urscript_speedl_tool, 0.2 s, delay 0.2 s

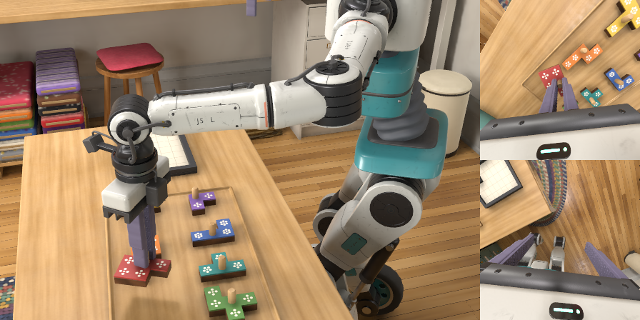R 51 476 1538, 0 100 0, 32 0 95, 128. L -162 673 780, -1 100 0, 39 1 92, 13. Base. Camera 767, 0 53 85, 100 0 0

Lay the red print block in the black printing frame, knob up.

speedl(in_tool([0.000, 0.000, 0.000, 0.00, 0.00, 0.00]), a=5) # right
rq_move(0) # right
speedl(in_tool([0.156, 0.186, -0.004, -0.01, 0.02, 1.25]), a=5) # left
rq_move(255) # left
set_base([0.000, 0.000, 0.00])
